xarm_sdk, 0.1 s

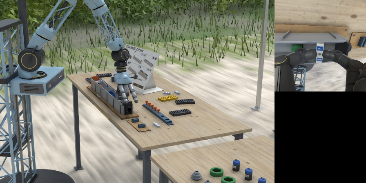R 573 97 73, 8 -15 -98, 52 -84 18, 11, tips 0 -20 157, 30 126 156, 0 15 160, -30 127 155. Base. Camera 1034 -2409 925, -14 94 -30, 99 15 0
arm.set_servo_cartesian([572.8, 97.4, 73.3, 169.9, 0.5, 31.5])
arm.set_gripper_position(63)
arm.move_thumb(0.0, -20.0, 157.5)
arm.move_index(30.3, 126.0, 155.5)
arm.move_middle(0.0, 14.5, 159.7)
arm.move_ring(-30.3, 126.7, 155.1)
base.move(0.0, 0.0, 0.0)

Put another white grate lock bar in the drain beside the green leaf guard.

arm.set_servo_cartesian([572.7, 97.0, 68.1, 173.0, 0.3, 31.5])
arm.set_gripper_position(0)
arm.move_thumb(0.0, -16.0, 155.9)
arm.move_index(30.3, 125.9, 155.6)
arm.move_middle(0.0, 6.6, 155.7)
arm.move_ring(-30.3, 127.1, 154.2)
